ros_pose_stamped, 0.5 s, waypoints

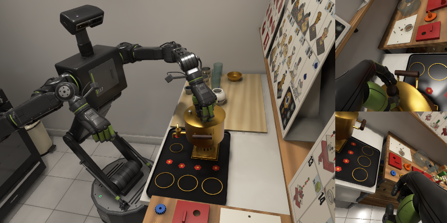R 392 -301 256, 0 0 -100, 100 0 0, 8, tips 17 31 106, 18 64 108, 7 43 74, -10 41 66, -22 39 60. L 647 -15 249, -2 1 -100, -89 46 2, 24, tips 16 -28 124, 24 -65 125, 6 -69 125, -9 -41 58, -21 -41 53. Base. Camera 1024 -708 827, -51 65 -56, 83 55 -12
right_pose: {position: {x: 0.3920, y: -0.3006, z: 0.2564}, orientation: {x: -0.706, y: -0.708, z: 0.001, w: 0.001}}
right_gripper: {position: 0.0075}
right_thumb: {thumb_x: 0.0175, thumb_y: 0.0308, thumb_z: 0.1062}
right_index: {index_x: 0.0176, index_y: 0.0636, index_z: 0.1078}
right_middle: {middle_x: 0.0066, middle_y: 0.0430, middle_z: 0.0739}
right_ring: {ring_x: -0.0102, ring_y: 0.0405, ring_z: 0.0661}
right_little: {little_x: -0.0217, little_y: 0.0388, little_z: 0.0595}
left_pose: {position: {x: 0.6474, y: -0.0145, z: 0.2491}, orientation: {x: 0.519, y: -0.855, z: -0.009, w: 0.006}}
left_gripper: {position: 0.0239}
left_thumb: {thumb_x: 0.0157, thumb_y: -0.0281, thumb_z: 0.1244}
left_index: {index_x: 0.0236, index_y: -0.0652, index_z: 0.1255}
left_middle: {middle_x: 0.0058, middle_y: -0.0689, middle_z: 0.1254}
left_ring: {ring_x: -0.0092, ring_y: -0.0413, ring_z: 0.0582}
left_little: {little_x: -0.0215, little_y: -0.0406, little_z: 0.0527}
base: {forward: 0.0000, left: 0.0000, turn_left: 0.000}

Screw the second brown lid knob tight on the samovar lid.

right_pose: {position: {x: 0.3919, y: -0.3009, z: 0.2564}, orientation: {x: -0.706, y: -0.708, z: 0.001, w: 0.004}}
right_gripper: {position: 0.0077}
right_thumb: {thumb_x: 0.0168, thumb_y: 0.0307, thumb_z: 0.1069}
right_index: {index_x: 0.0176, index_y: 0.0635, index_z: 0.1077}
right_middle: {middle_x: 0.0066, middle_y: 0.0430, middle_z: 0.0741}
right_ring: {ring_x: -0.0103, ring_y: 0.0406, ring_z: 0.0654}
right_little: {little_x: -0.0215, little_y: 0.0388, little_z: 0.0595}
left_pose: {position: {x: 0.6486, y: -0.0158, z: 0.2494}, orientation: {x: 0.852, y: -0.523, z: -0.008, w: 0.003}}
left_gripper: {position: 0.0165}
left_thumb: {thumb_x: 0.0147, thumb_y: -0.0318, thumb_z: 0.1243}
left_index: {index_x: 0.0236, index_y: -0.0620, index_z: 0.1254}
left_middle: {middle_x: 0.0058, middle_y: -0.0642, middle_z: 0.1254}
left_ring: {ring_x: -0.0102, ring_y: -0.0402, ring_z: 0.0662}
left_little: {little_x: -0.0214, little_y: -0.0386, little_z: 0.0597}
base: {forward: 0.0000, left: 0.0002, turn_left: 0.000}
